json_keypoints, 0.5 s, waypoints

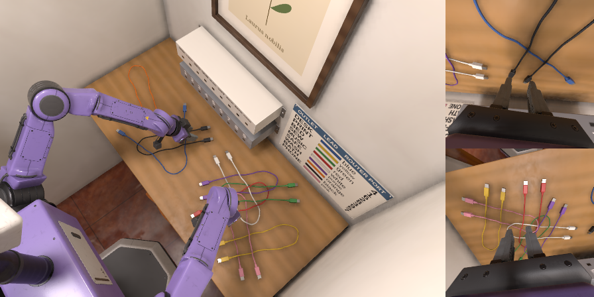R 519 -138 173, 11 0 -99, 0 100 0, 26. L 623 208 82, 49 -8 -87, 17 99 1, 34. Base. Camera 355 -303 1220, 26 31 -91, 78 -63 1
{"right": {"points": [506.0, -138.0, 292.6, 519.1, -160.5, 173.2, 518.9, -114.6, 173.4]}, "left": {"points": [564.1, 217.3, 186.5, 627.3, 234.3, 82.4, 618.3, 181.3, 82.1]}, "base": [0.0, 0.0, 0.000]}

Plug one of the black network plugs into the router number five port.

{"right": {"points": [506.0, -137.8, 292.6, 519.1, -160.4, 173.2, 518.9, -114.5, 173.3]}, "left": {"points": [604.6, 206.6, 170.5, 670.3, 205.7, 66.6, 647.3, 157.1, 66.4]}, "base": [0.1, 0.0, -0.001]}
